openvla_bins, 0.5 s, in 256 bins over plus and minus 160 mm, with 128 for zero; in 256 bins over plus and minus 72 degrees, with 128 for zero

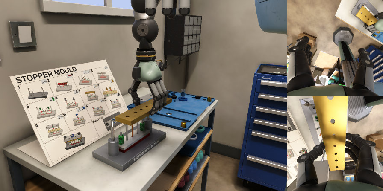R 10 34 700, 2 96 29, 82 15 -55, 50, tips 0 -35 145, 23 33 147, 0 33 147, -23 33 147. L 44 -148 368, 0 95 31, 15 -31 94, 126, tips 0 76 145, 23 -74 147, 0 -74 147, -23 -74 147. Base. Camera 418, 1 -95 -31

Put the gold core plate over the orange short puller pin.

112 128 140 128 129 128 70 128 128 128 128 128 128 128 128 128 128 128 128 128 128 128 128 128 128 255 128 128 128 128 128 128 128 128 128 128 128 128 128 128 128
